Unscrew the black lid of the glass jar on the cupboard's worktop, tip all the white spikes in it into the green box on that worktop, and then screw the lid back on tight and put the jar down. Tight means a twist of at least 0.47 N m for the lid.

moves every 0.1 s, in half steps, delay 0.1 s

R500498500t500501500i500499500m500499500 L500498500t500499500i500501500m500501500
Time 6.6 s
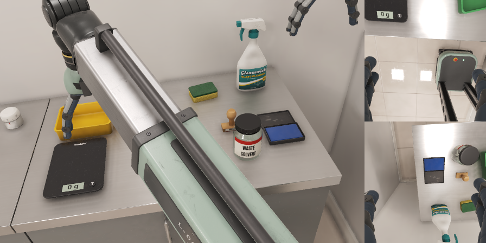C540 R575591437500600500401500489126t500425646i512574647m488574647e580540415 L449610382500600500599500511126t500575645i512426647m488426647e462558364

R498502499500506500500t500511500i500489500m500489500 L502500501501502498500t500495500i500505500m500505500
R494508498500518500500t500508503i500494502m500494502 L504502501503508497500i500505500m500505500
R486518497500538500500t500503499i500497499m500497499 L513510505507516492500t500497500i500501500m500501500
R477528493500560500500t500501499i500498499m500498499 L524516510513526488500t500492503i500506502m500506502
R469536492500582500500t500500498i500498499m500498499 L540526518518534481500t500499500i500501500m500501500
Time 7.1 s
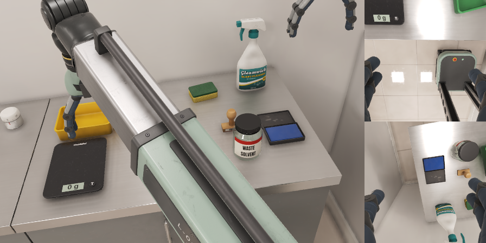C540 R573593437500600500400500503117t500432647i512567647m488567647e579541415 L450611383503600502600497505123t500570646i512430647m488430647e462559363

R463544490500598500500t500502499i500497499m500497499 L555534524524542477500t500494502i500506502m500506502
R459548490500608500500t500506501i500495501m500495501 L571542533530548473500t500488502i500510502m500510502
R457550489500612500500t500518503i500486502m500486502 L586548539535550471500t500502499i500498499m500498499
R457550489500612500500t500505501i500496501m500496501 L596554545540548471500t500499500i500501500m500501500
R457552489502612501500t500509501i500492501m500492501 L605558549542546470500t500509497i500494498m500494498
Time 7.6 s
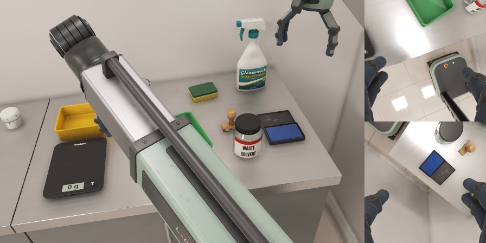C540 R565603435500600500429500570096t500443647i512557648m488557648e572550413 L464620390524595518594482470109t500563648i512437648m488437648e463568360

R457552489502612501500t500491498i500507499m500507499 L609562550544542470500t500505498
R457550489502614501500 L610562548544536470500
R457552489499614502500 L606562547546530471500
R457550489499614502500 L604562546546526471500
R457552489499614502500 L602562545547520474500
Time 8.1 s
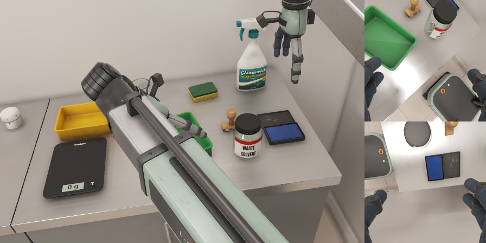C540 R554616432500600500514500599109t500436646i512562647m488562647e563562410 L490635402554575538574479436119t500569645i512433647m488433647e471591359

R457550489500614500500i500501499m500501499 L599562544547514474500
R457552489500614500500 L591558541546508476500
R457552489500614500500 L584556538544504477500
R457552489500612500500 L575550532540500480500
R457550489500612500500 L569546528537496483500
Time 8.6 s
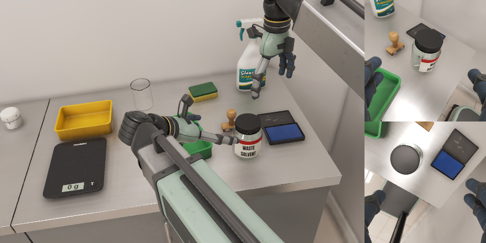C540 R545626430500600500579500562110t500436646i512563646m488563646e556570409 L509646411568551553566489426119t500569645i512433647m488433647e479610357

R457550489502612501500 L556538522532492485500
R459548490502610501500 L545532516529490488500
R462544491500600500500 L533524513523488490500
R467540491500588500500 L527518509518488492500
R474530494500570500500 L519512506513492494500
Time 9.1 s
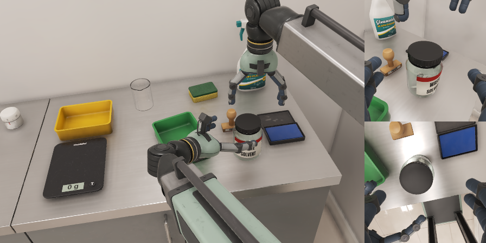C540 R536637428500600500599500486110t500436646i512563646m488563646e548579407 L519653415568531566570498429120t500569645i512433647m488433647e488627354

R481522494500550500500 L512508503508494497500
R489512496500530500500
hold
R500500500 L502498501
hold
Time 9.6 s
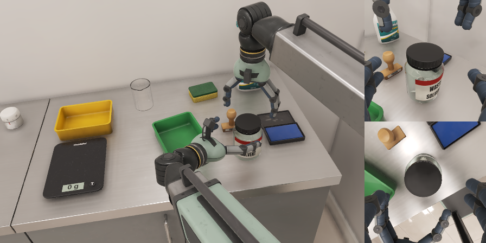C540 R533641427500600500591500458110t500436646i512563646m488563646e545583406 L521654416566526570573500431120t500569645i512433647m488433647e491631352

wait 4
R503496499 L503496499
hold
hold
hold
R500506500500502500500t500508500i500492500m500492500 L506510507t500494500i500506500m500506500
R500514500t500504501i500497501m500497501 L512522513i500510500m500510500
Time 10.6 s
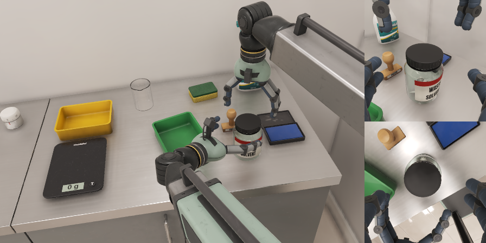C540 R533641428500600500591500458110t500436646i512563646m488563646e545583406 L521654416566526570573500431120t500569645i512433647m488433647e491630352

R500528500t500514502i500490502m500490502 L521536523t500495500
R500536500t500501500i500495500m500495500 L527546530t500498500i500503499m500503499
R500544500t500503499i500497499m500497499 L532550532t500498500i500502500m500502500
R500544500t500497498i500498499m500498499 L533550535t500498500i500501500m500501500
R500540500t500501499m500498500 L530542532t500496500
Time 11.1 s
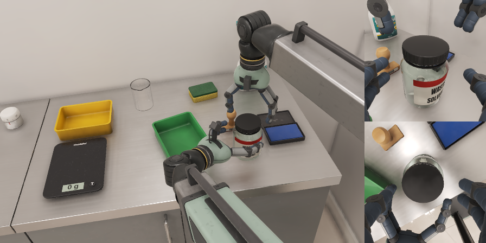C540 R533647428500600500590500457092t500444646i512554647m488554647e545588406 L526662421567526570572500431104t500562646i512442647m488442647e494637357

R502536501501500503500t500502500i500498500m500498500 L527534528t500498500i500502500m500502500
R502528501t500511500i500491500m500491500 L522522522t500492501i500507500m500507500
R502518501t500501500i500499500m500499500 L516514515t500498500i500502500m500502500
R500510500500500500500t500508500i500494500m500494500 L508508507i500498500m500498500
Rt500497500i500504500m500504500
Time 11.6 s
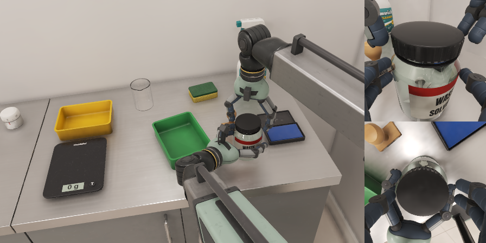C540 R533654428499600500590501457081t500450646i512548647m488548647e545595406 L531669427567526570573500431092t500556646i512447647m488447647e498643362

Ri500503500
Lt500501500i500499500m500499500
hold
Rt500507500i500494500m500494500 Lt500494500i500505500m500505500
Rt500513500i500488500m500488500 Lt500488500i500511500m500511500
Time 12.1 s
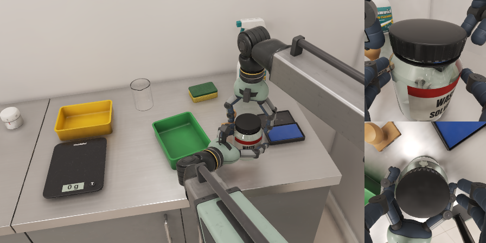C540 R533655428500600500590500457087t500448646i512551647m488552647e545595406 L531670427566526570573500431098t500558646i512443647m488443647e498644363

Ri500488500 Li500511500m500511500
Rt500496500i500488500m500488500 Lt500492500i500511500m500511500
Rt500497500i500500499m500500499 Lt500504500i500501500m500501500
Rt500510499i500494499m500494499 Lt500494500i500506500m500506500
Rt500524496i500486498m500486498 Lt500481499i500515499m500515499
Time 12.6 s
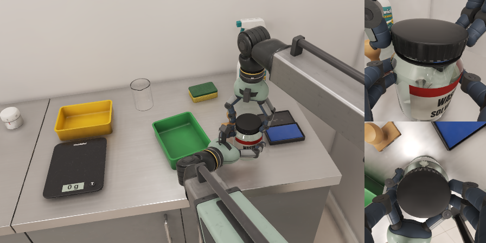C540 R533655428500600500590500457069t500453646i512539646m488539646e545595406 L531670427566526570573500431080t500550646i512454647m488453647e498644363

Rt500532493i500477496m500477496 Lt500472497i500521498m500522498
Rt500529494i500477496
R501500498t500531493i500473495m500474495 Lt500468494i500526496m500526496
R501502498 L500500500
R501502498500492500500t500531492i500474495m500475495 Lt500468494
R502502501500484500500
R502502501500476500500
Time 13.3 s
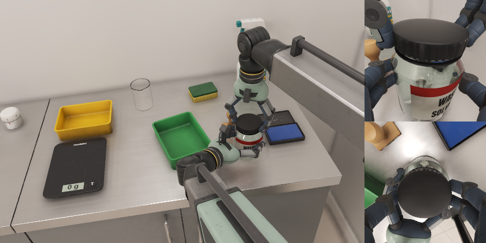C540 R533655428500600500591500459062t500458645i512538646m488537646e545596406 L531670427567526570572500431075t500548646i512456647m488456647e498644363

R502502501500468500500 L502500501
R502502501500458500500
R502502501500450500500
R501500503500440500500
R501500503500430500500
